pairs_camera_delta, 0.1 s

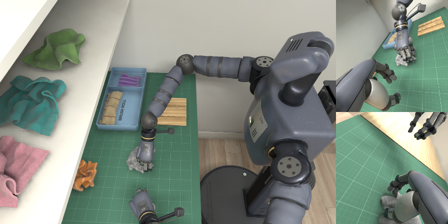R -85 244 1129, 0 63 78, -17 77 -62, 37, tips 15 21 124, 24 73 126, 6 73 126, -10 40 66, -21 39 59. L -81 348 924, -1 38 93, 47 82 -33, 29, tips 15 -25 124, 23 -69 125, 7 -70 125, -10 -40 66, -22 -39 59. Base. Camera 1840, 0 -63 -78

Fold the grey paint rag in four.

R: position x=+0 y=+5 z=+6 grip=+1 thumb thumb_x=+0 thumb_y=+0 thumb_z=+0 index index_x=+0 index_y=+0 index_z=+0 middle middle_x=+0 middle_y=+0 middle_z=+0 ring ring_x=+0 ring_y=+0 ring_z=+0 little little_x=+0 little_y=+0 little_z=+0 | L: position x=+0 y=+0 z=+0 grip=+1 thumb thumb_x=+0 thumb_y=+0 thumb_z=+0 ring ring_x=+0 ring_y=+0 ring_z=+0 little little_x=+0 little_y=+0 little_z=+0 | base forward=+0 left=+0 turn_left=+0.0
